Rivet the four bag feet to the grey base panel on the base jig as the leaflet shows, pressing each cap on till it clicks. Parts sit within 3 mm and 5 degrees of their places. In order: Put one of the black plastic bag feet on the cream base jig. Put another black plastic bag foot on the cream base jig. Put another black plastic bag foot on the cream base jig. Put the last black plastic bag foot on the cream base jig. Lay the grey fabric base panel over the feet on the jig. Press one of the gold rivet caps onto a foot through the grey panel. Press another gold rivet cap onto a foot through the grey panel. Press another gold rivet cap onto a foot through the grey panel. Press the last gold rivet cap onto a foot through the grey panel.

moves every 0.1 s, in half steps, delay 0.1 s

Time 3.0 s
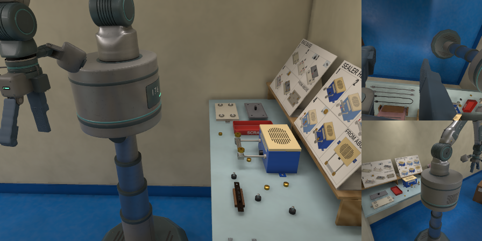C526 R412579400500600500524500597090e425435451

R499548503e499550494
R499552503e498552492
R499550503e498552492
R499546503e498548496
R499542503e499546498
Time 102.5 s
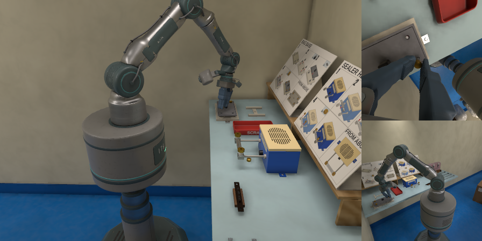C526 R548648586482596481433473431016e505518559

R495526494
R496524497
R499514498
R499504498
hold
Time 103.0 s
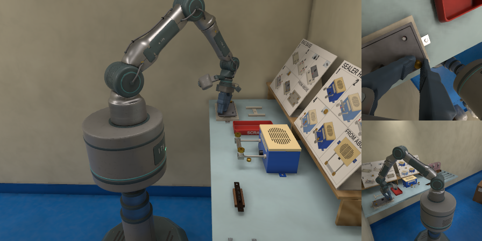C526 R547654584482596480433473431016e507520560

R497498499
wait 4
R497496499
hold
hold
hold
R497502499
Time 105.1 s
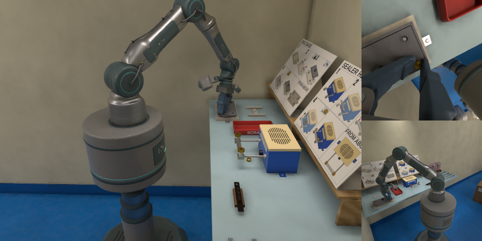C526 R547656585482596481433473431016e508522561

hold
hold
R497496499500500500510
R497496499500500500507
hold
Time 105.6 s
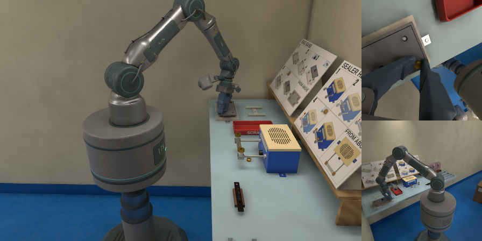C526 R547655585482596480433473431016e507521560

hold
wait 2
R499480498
R498458496
R498432496
R496416493
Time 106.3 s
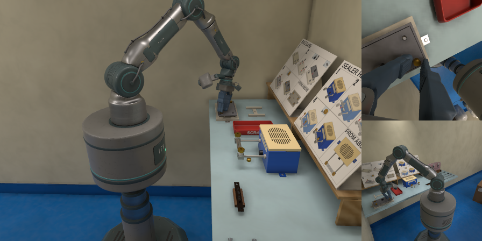C526 R547653585482596480433473431023e506519559

R500402482
R502398465
R507406440500494500500
R510422418499488498500
R510442402496484497500
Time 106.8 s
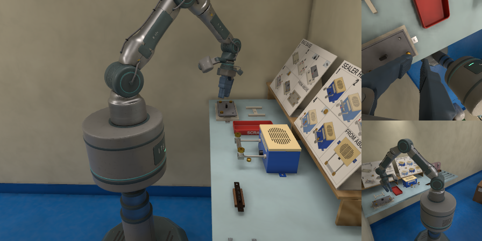C526 R548629578482597481434474430023e498505550

R511458395496486497500
R513470390496486497500
R515476384496486497500
R515480384496486497500
R515484384498486496500
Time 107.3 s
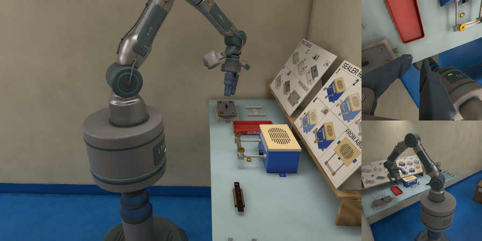C526 R552619552487597478442474423023e492496536

R513490385498486496500
R513494385497484495500
R515498384495484496500
R515498384495486496500
R515500384498486496500
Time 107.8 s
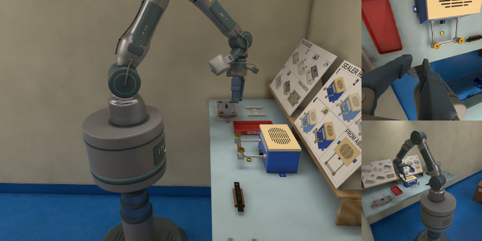C526 R556616524493597475452475416023e490492523

R515500384498486496500
R515500384498486496500
R514504387497486495500
R514524396497484495500
R512552410497482495500
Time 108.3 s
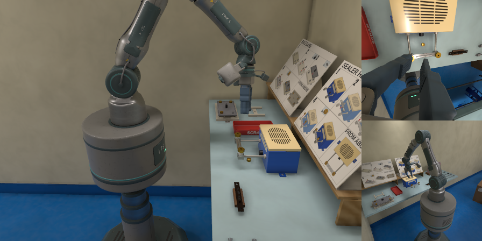C526 R560617495499597475462476411023e490491512

R508582442497482495500
R506600472497484495500
R503606494497486495500
R504602500498490496500
R503588501499494498500
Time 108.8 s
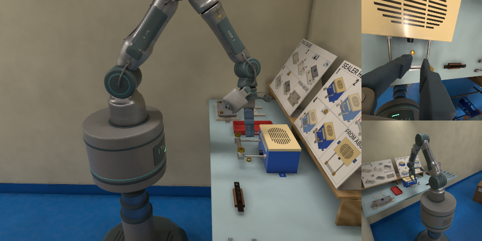C526 R563637482506596474474476407023e501499506

R504574500
R504556500
R504540498
R502520499
hold
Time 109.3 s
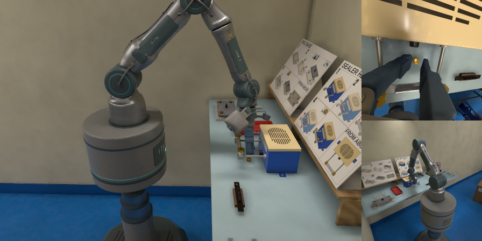C526 R564655482507596473476476406023e513509504

hold
hold
R497504495499500498497
R497512490
R499522489
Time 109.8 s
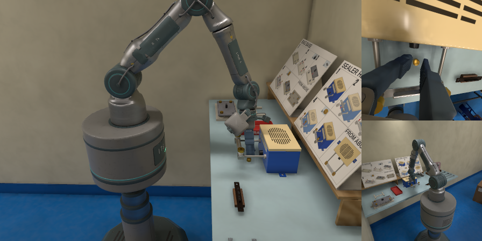C526 R564656482507596473476476406023e514510504

R502526495
R502528499
R503524501
R500514500
hold
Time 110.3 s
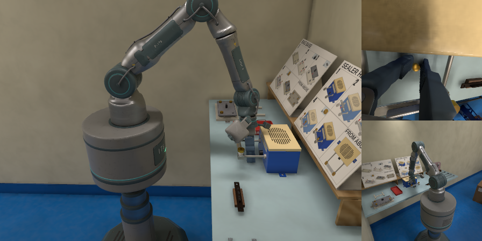C526 R565663481507596473476476406019e518515503

R497502499
hold
hold
R497502499500500500490
R497502499500500500490
R497502499500500500490
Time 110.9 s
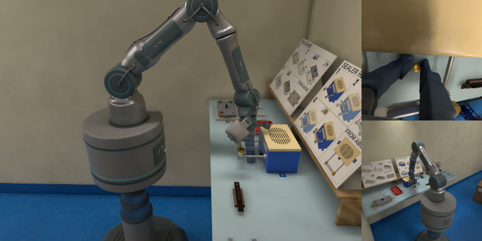C526 R565663481508596474476476406020e518515503

R497502499500500500494
hold
hold
R497502499500500500495
hold
hold
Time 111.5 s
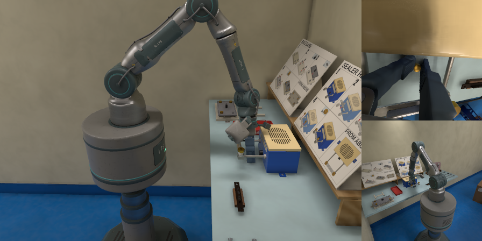C526 R565663481507596474476476406015e518515503

hold
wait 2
R495484498
R492464497
R488434499
R484416504
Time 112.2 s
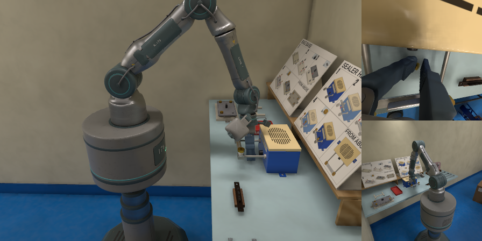C526 R565660480507596474476476406013e516513503

R485410519
R490442519
R497476511
hold
R500500500
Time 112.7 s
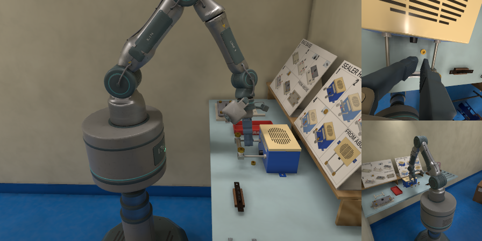C526 R562645483508596474476476406011e506502505

hold
R497498499500500500509
R500504496501496502500
R505514493501492506500
R511526490503490510500
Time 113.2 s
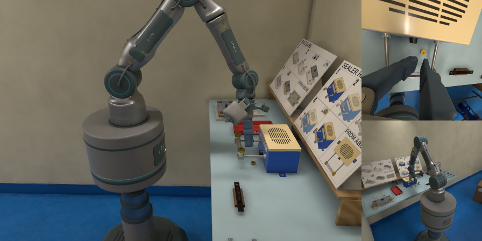C526 R563645483507596474478476406018e506503505

R512530489502488512500
R511532486502488512500
R509532486501488511500
R506536486502492508500
R503540487
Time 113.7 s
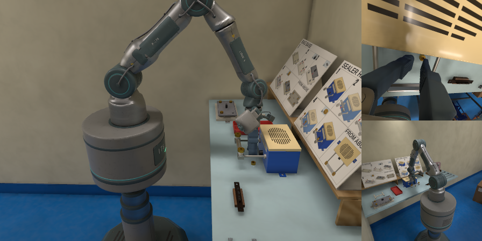C526 R566654479499597476490476404020e514510502

R499534489500498500500
R497526495
R496512497
hold
hold
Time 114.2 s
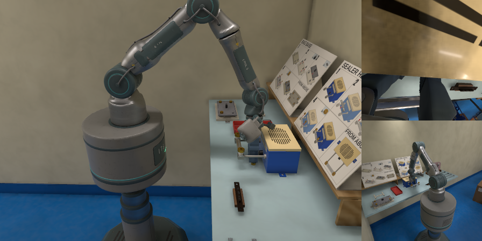C526 R566660478499597476491476403020e518516501

R495500503
R491500509
R487500514
R485500515
R486500512
R488500511
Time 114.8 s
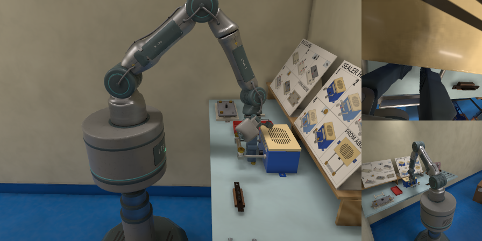C526 R565660479499597476491476403020e518515502

R489498510
R494496505499500498500
R499490498498498492500
R503484494499498485500
R505482488498498483500
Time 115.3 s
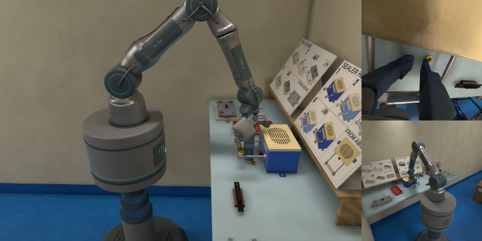C526 R563660481501597475491475403020e517514503

R509482486498500483500
R507490492499500489500
R503494496
hold
hold
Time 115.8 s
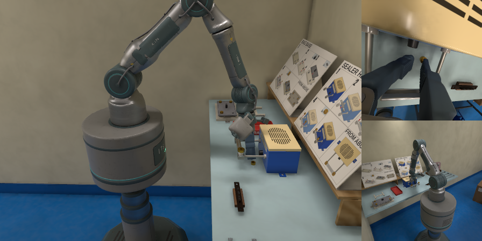C526 R565658479511596475489476404020e514511502

hold
R503498494491498500500
R508500485483496498500
R512504480476496497500
R512506480478496496500
R509506486485496497500
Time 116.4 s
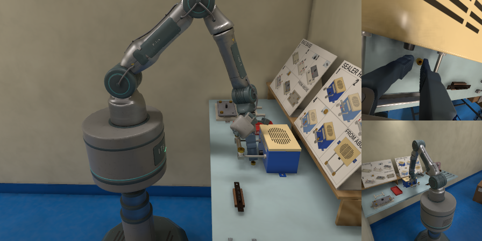C526 R566658477513593466491467406020e516512504

R503506492
R498506496
R497506499
R498506501
R498506501502500499500
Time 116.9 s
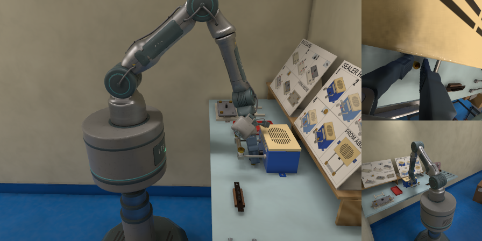C526 R568660475515591460492461408020e518515505

hold
hold
hold
R498500505507496501500
R498500510513492503500
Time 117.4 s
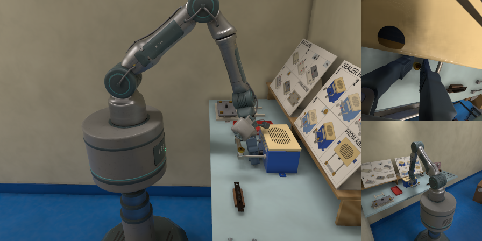C526 R568661475515591461492462408020e519516504

R499502512515488503500
R500502513513488503500
R500504513513490503500
R500504513513490503500
R500504509508492503500
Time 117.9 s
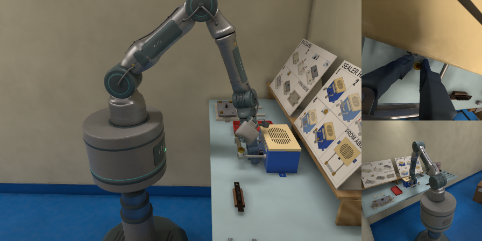C526 R568662478515595473501473404020e517515502

R499502507505496502500
hold
hold
hold
R497500499500500500492
hold
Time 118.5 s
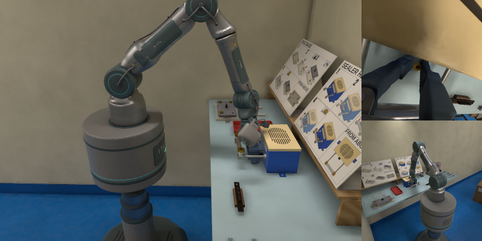C526 R569663479515596477504476403019e517515501

hold
R497500499500500500504
hold
hold
hold
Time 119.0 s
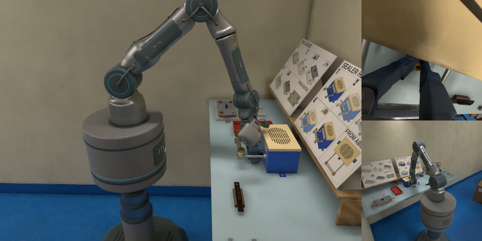C526 R569663479515596477505476403015e517515500

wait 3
R497496499
R497492499
R496488500
R496484500
R496480500
R496478500
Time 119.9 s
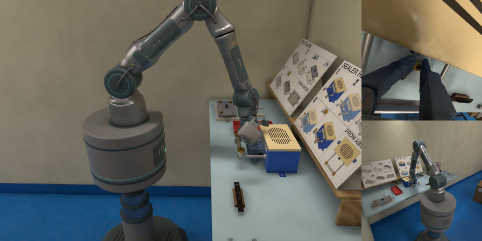C526 R568661479515596477504476403015e516513501

R494478501
R494480501
R496486500
hold
hold
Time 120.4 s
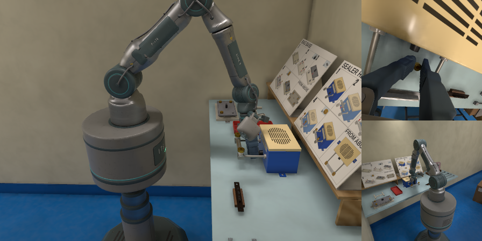C526 R567656479515596477504476403015e513510501

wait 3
R498498501
hold
hold
R496480500499506498500
R491458500500514496500
R486432507500520491500
R481420516501522488500
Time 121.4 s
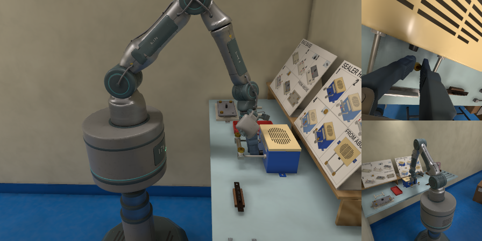C526 R567653479515596476500476403015e511508502

R480416535500522487500
R481424555500520482500
R483446576500514478500
R487468588498510474500
R489486591498506474500
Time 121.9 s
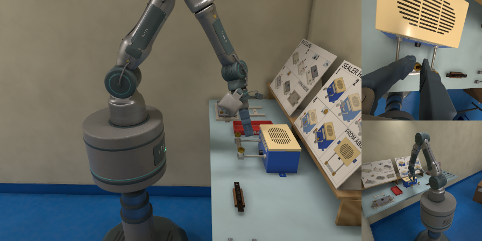C526 R563635490524593473480478405015e495495510

R489494591498504474500
R488502585497504472500
R487508579495504469500
R487512572496502466500
R488514565497500463500
